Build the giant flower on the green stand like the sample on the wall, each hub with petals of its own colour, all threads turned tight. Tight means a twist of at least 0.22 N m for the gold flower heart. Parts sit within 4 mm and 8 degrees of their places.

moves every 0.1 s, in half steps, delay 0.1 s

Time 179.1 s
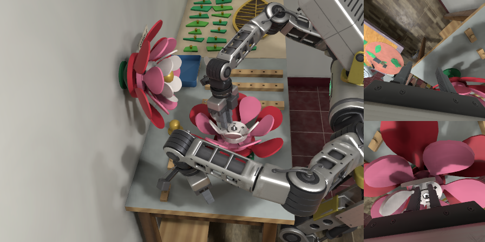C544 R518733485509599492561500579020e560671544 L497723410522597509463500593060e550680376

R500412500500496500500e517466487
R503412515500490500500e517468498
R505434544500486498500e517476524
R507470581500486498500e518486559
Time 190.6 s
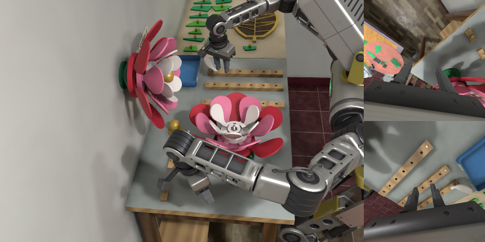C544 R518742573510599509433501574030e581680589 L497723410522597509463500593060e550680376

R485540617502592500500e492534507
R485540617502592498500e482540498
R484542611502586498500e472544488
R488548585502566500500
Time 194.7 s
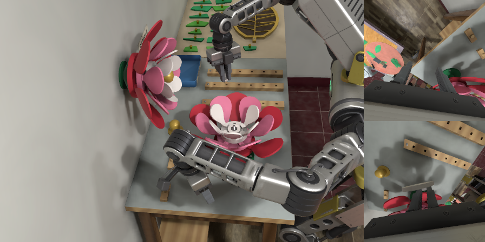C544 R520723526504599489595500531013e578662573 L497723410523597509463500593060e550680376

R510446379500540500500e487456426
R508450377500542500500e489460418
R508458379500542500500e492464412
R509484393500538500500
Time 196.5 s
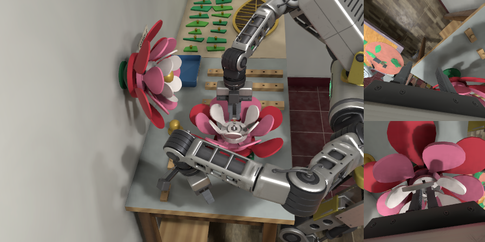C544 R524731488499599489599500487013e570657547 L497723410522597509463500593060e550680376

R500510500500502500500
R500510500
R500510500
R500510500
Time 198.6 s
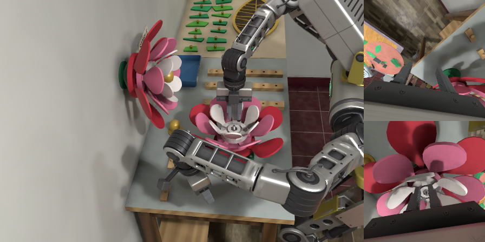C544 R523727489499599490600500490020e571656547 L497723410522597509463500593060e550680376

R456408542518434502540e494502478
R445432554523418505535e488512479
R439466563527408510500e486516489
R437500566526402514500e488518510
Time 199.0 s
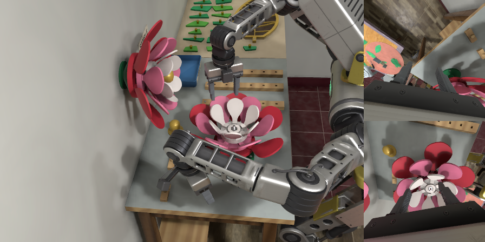C544 R513710498497600503592501540068e569658544 L497723409522597509463500593060e550680376

R436526568523402517500e493518533
R434542568520402523500e498520557
R435552564515400526500e502528576
R436558560508400528500e504538587
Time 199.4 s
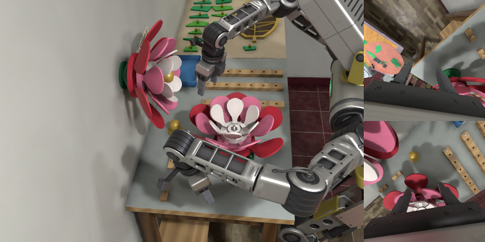C544 R499716512477597510542500591068e568663555 L497723410522597509463500593060e550680376

R434564557504402529500
R436572552500404529500
R440580542496408526500
R445588529493426521500
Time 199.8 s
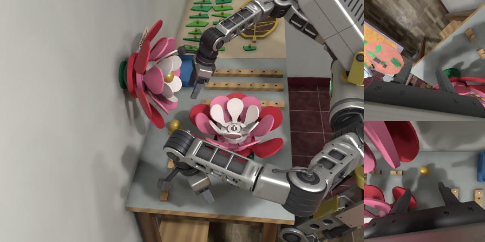C544 R485731523458590487471501596068e568679573 L497723410522597509463500593060e550680376

R450596512495448515500
R460592494496470509500
R469582483499486504500
R476564480
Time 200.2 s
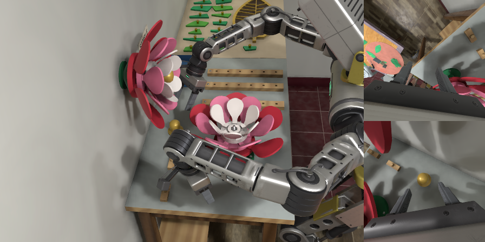C544 R475750525457585468441501581068e563697573 L497723410522597509463500593060e550680376

R483546486
R488528491
R491516494
R495508495
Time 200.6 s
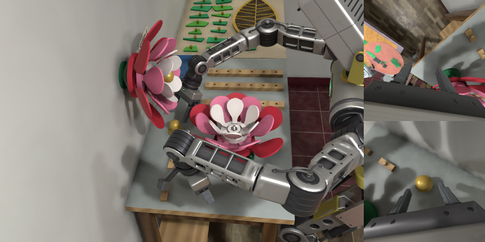C544 R472759522458585468440500580068e560702568 L497723410522597509463500593060e550680376

hold
R500502500
hold
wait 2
R492514488
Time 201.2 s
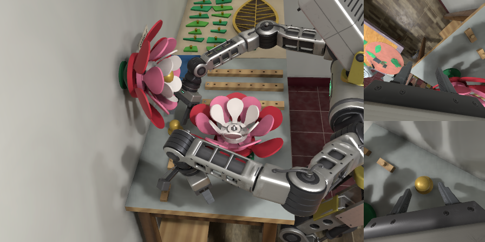C544 R471760521458585468440500580068e560702568 L497723410522597509463500593060e550680376

R484530478
R482534480
R485528486
R491518492
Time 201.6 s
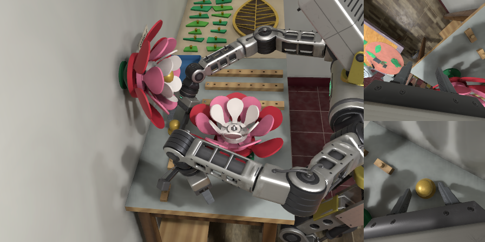C544 R468765518458585468440500580068e558707562 L497723410522597509463500593060e550680376

R495512495500500500467
hold
hold
hold
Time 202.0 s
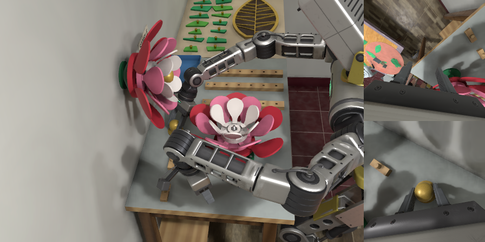C544 R467768517458585468440500580041e557708560 L497723410522597509463500593060e550680376

R500496500
R500480500
R501462504
R511448527
R521446554500500498500
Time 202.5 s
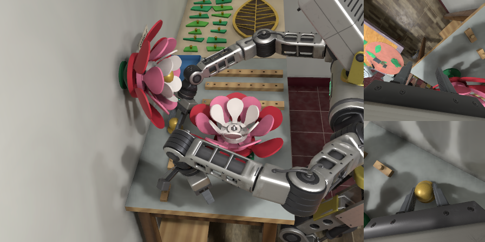C544 R468762518458585468440500580041e558704564 L497723409522597509463500593060e550680376

R528438578501500496500e528458559
R536434590503498497500e537456565
R539432596503498497500e543462565
R540432597503498497500e545468559
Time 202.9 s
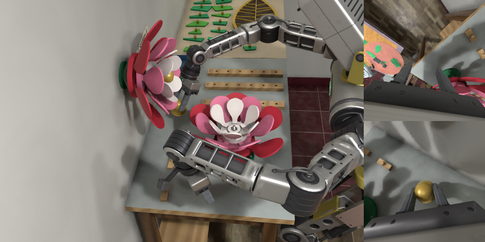C544 R474749535459586470440500580041e566696578 L497723410523597509463500593060e550680376

R543426587501494496500e544468551
R548418570501484496500
R557414529500466498500
R561414481500448500500
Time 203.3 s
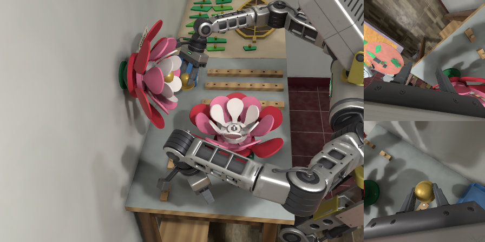C544 R484732552464587467433500574041e575690587 L497723410522597509463500593060e550680376

R556426430498438502500
R549442398496436501500e483482476
R542458380493436503500e473484465
R539464377493438503500
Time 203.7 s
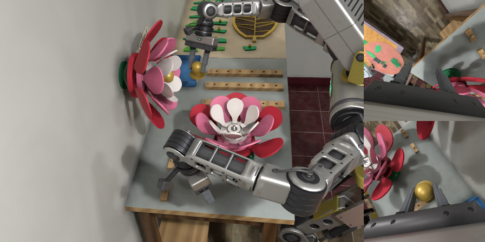C544 R495718537481586453408500538041e573686583 L497723410523597509463500593060e550680376

R536470379494440501500
R534470379494440501500
R536472379492440500500e453492422
R538472381494438499500e458488409
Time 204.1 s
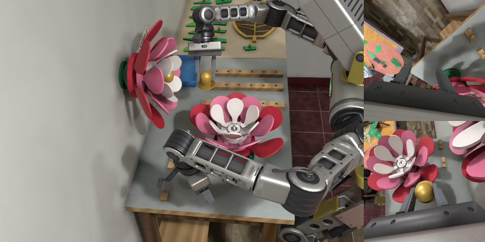C544 R504711511503584445400500493041e564684569 L497723410522597509463500593060e550680376

R541476384494436499500e459490397
R545482387496436499500e465492386
R549498404498434500500e475498390
R551512425502434502500
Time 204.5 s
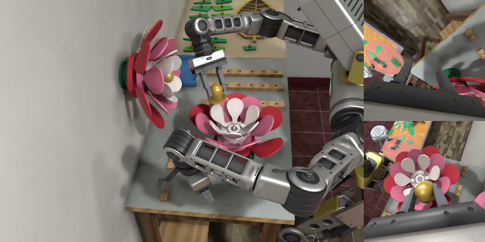C544 R513707487530582451415500448041e556683546 L497724410523597509463500593060e550680376

R549536462505444505500
R543554491507456508500
R527556506503472505500
R514550503502488502500
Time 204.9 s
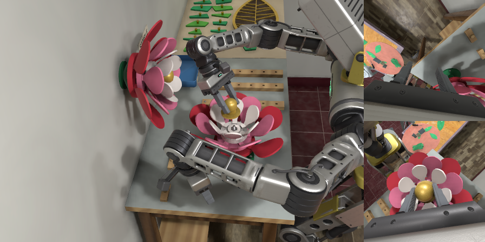C544 R523715480543584468441500420041e555687542 L497723410522597509463500593060e550680376

R504544501502496500500e498516510
R500536500
R500524502
R500514500
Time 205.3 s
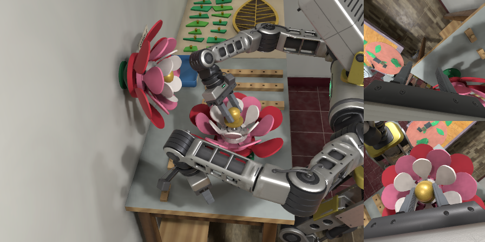C544 R524724480544585470444500417041e554690543 L497723410522597509463500593060e550680376

R500506500
R500504500
hold
hold
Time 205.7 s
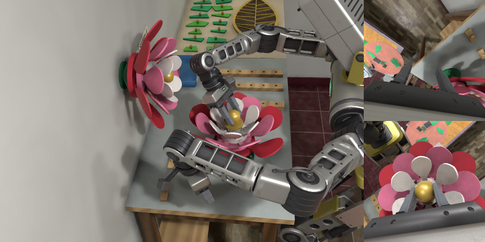C544 R524725480544585470443500418041e554691544 L497723410522597509463500593060e550680376

hold
R500502500
R500504498
R500508498
R500508498
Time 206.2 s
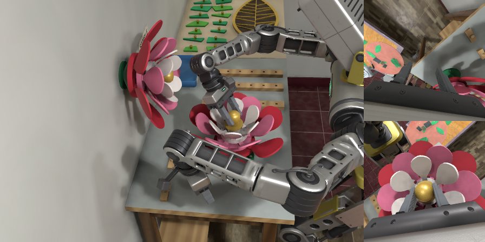C544 R524726480544585470443500418041e554691544 L497723410522597509463500593060e550680376

R500508500
R500508500
R500508500
R500508500
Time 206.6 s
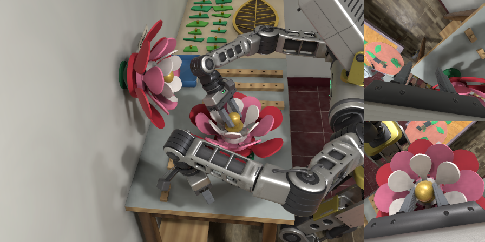C544 R524728480544585470443500418041e554693544 L497723410522597509463500593060e550680376

R500508500
R500508500
R500508500
hold
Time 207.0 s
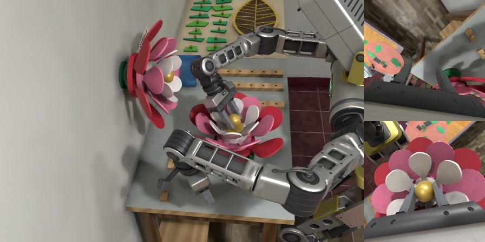C544 R525729480544585470443500418041e554693544 L497723410522597509463500593060e550680376

hold
R500500500
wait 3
R500500500500500500510
hold
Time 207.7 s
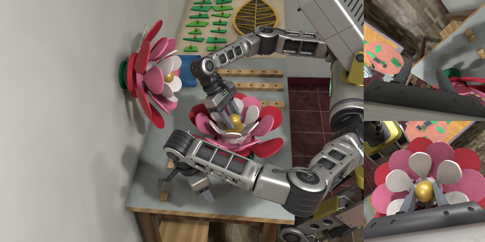C544 R525729480544585470443500418051e554693544 L497723410522597509463500593060e550680376

hold
hold
R500500502503486507500
R499502504511454525500
R497504503518426541500
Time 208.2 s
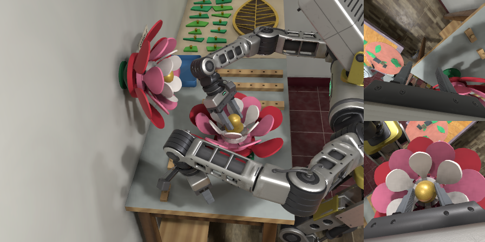C544 R524730480542587475450499413051e554692542 L497723410522597509463500593060e550680376

R497500503514414548500e505460477
R495500503508414549500
R493498503497414551500
R494498501491414541500e509482543
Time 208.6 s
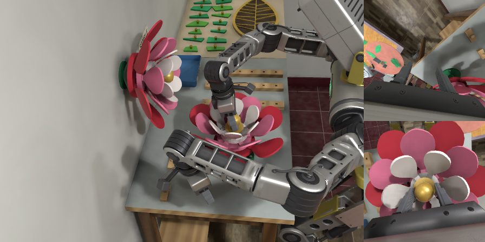C544 R524730481515599501511500401051e555685541 L497723410522597509463500593060e550680376

R498498502493412523500
R500500500499426506500
R500500498500460500500
hold
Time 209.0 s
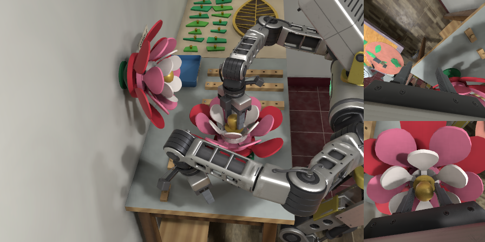C544 R523730481500600501563501422051e556685545 L497723410523597509463500593060e550680376

R500500500
hold
R500500500498518498485
R500500500500562500500
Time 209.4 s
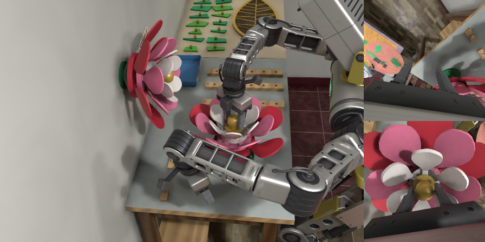C544 R523730481500600500563500422051e556685545 L497723410522597509463500593060e550680376

R500500500500600500500e504486501
R500500500500614500500
R500500500500616500500
R500500500500618500500e504484499
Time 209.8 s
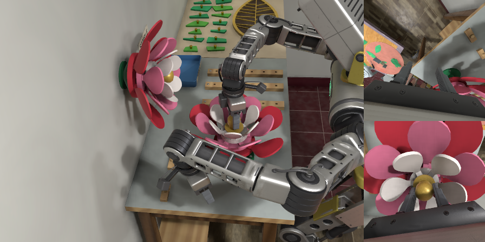C544 R523730481500600500497500400041e556683545 L497723410522597509463500593060e550680376

R500500500500618500500
R500500500500616500500e505482497
R500500500500616500500
R500500500500618500500e505480495
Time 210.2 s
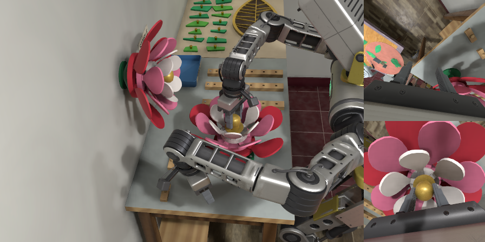C544 R523730481500600500422500437041e557679545 L497723410522597509463500593060e550680376

R500500500500618500500
R500500500500616500500e507480495
R500500500500616498500
R500500500500618498500e508478493
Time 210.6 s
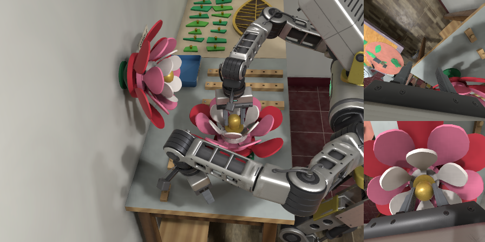C544 R523730481500600500402500518041e559675544 L497723410522597509463500593060e550680376

R500500500500618500500
R500498500500616500500
R500498500500616500500e510478490
R500498500500616500500
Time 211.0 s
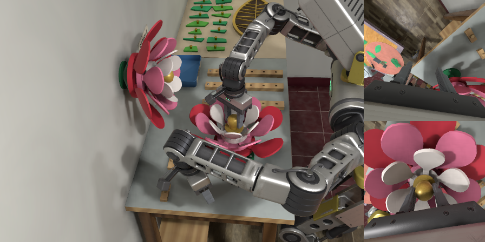C544 R523730481500600500450500587041e561670543 L497723410523597509463500593060e550680376

R500498500500618500500e513474488
R498498498500618500500
R498498498500616500500e513474486
R498498498500616500500
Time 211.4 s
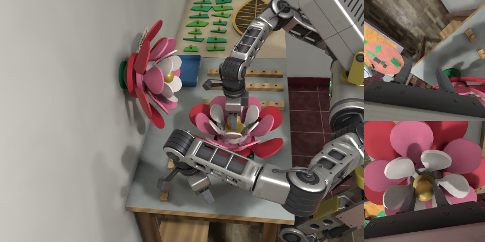C544 R523730481500600500533500594041e563665540 L497723410522597509463500593060e550680376

R500498500500616500500e518472483
R498498498500618500500
R498496498500618500500
R498496498500616500500e508486491
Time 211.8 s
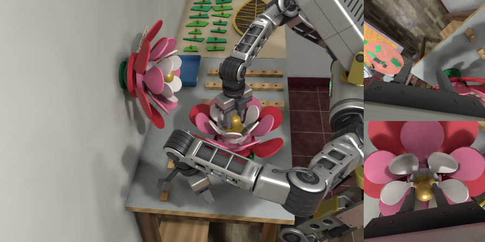C544 R523730481500600500593500536041e567660537 L497723410522597509463500593060e550680376

R498496498500598500500
R498496498500554500500
R498496498500518502500
hold
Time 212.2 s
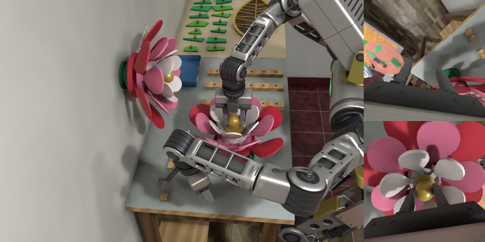C544 R523730481500600501598500480041e567659536 L497723410522597509463500593060e550680376

hold
R500496498498450500510
R500498498500402500500e486522517
R500498500500382502500
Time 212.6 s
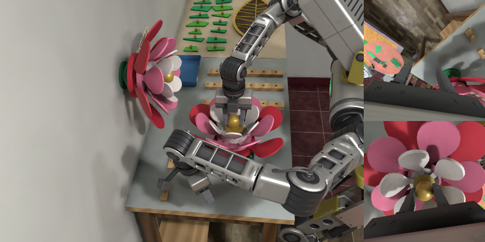C544 R523730481500600500600500503051e566661538 L497723410522597509463500593060e550680376

R500500502500380500500e486526517
R500502502500382500500
R500502500500382500500e485526513
R500500500500382500500
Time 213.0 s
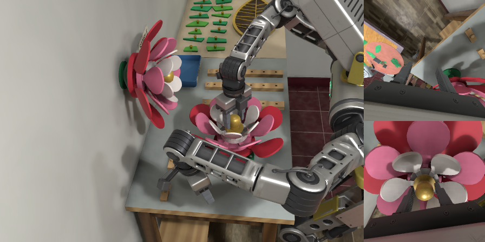C544 R523730481500600500562500579051e563667541 L497723410522597509463500593060e550680376

R500500500500382500500e488522510
R500502500500382500500
R500502500500382500500
R500500500500384500500e491520504
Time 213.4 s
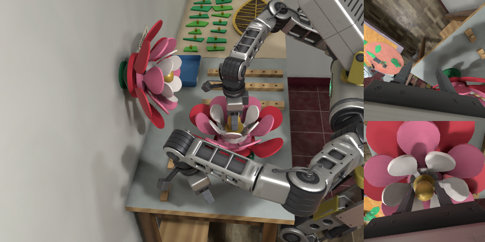C544 R523730481500600500479500598051e560672543 L497723410522597509463500593060e550680376

R500500500500384500500
R500500500500382500500
R500502502500382500500e493518503
R500500500500382502500
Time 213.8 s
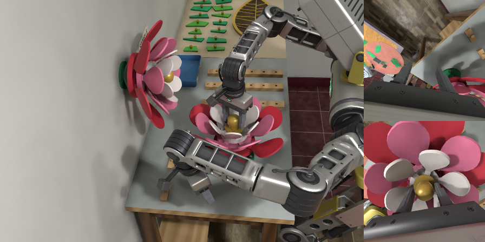C544 R523730481501600500412501548051e558676544 L497723410522597509463500593060e550680376

R502500500500382502500
R500500500500382500500e494516501
R500500500500382500500
R500500498500382500500
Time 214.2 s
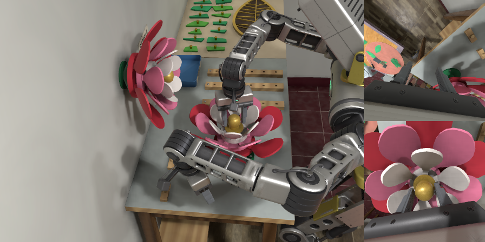C544 R523730481500600500407500464051e557680545 L497723410522597509463500593060e550680376

R500502500500382500500e496514499
R500500500500382500500
R500500500500382500500
R500500500500382500500e496512499
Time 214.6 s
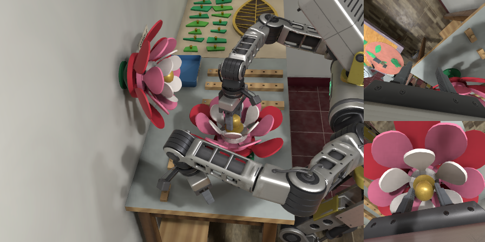C544 R523730481501600500468500405051e556684545 L497723410522597509463500593060e550680376

R500500500500382502500
R500500500500382500500
R500502500500390500500e498508500
R500500500500432500500
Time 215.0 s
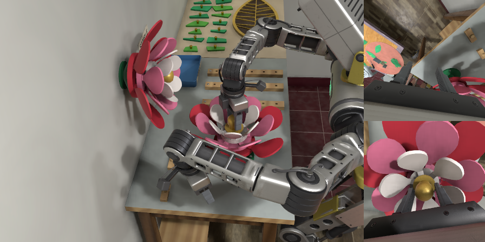C544 R523730481500600500551500414051e555686545 L497723410522597509463500593060e550680376

R500500500500474500500
R500500500
R500500500
R500500500500510500485
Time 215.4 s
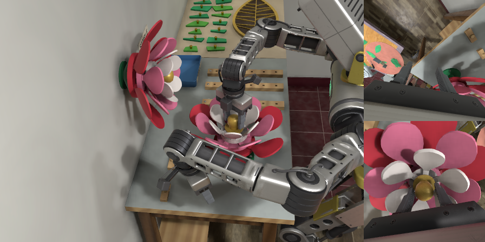C544 R523730481500600500568500427051e555686545 L497723410522597509463500593060e550680376

R500500500500550500500
R500500500500592500500
R500500500500612500500e504486501
R500500500500618500500
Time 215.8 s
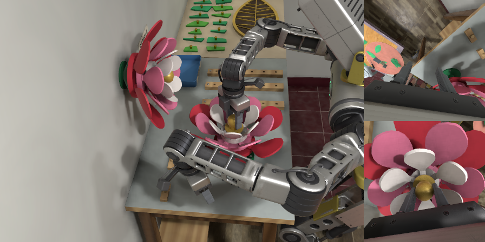C544 R523730481500600500529500404041e556685545 L497723410522597509463500593060e550680376

R500500500500618500500
R500500500500618500500e504484501
R500500500500618500500
R500500500500618500500
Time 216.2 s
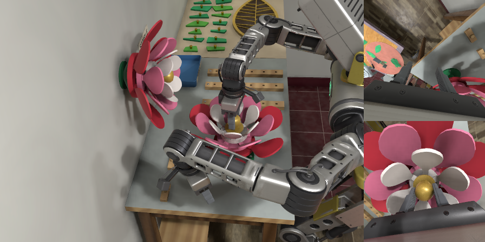C544 R523730481500600500446500416041e556682545 L497723410522597509463500593060e550680376

R500500500500618500500e506482499
R500498500500618500500
R500498500500618500500
R500498500500618500500e507480497
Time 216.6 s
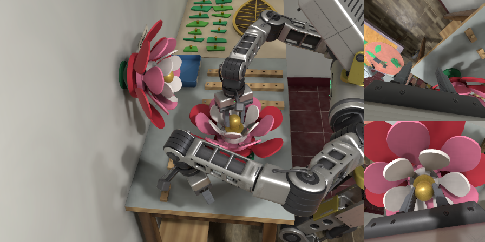C544 R523730481500600500401500487041e558679545 L497723410523597509463500593060e550680376

R500498500500620498500
R500498500500618498500e508478493
R500498500500618500500
R500498500500618500500
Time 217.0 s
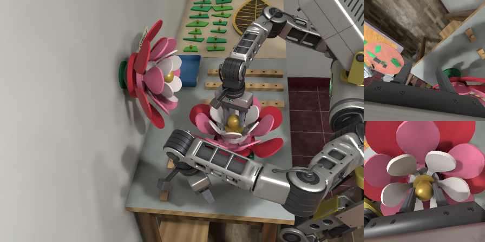C544 R523730481500600500426500568041e559674544 L497723410522597509463500593060e550680376

R500498500500618500500e508476490
R500498500500618500500
R498498500500618500500e511474488
R498498500500618500500
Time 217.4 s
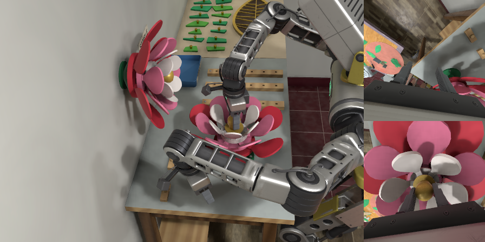C544 R523730481500600500505500600041e561669542 L497723410522597509463500593060e550680376

R498498500500618500500e513474486
R498498500500618500500
R498496500500618500500e516474485
R498496500500618500500
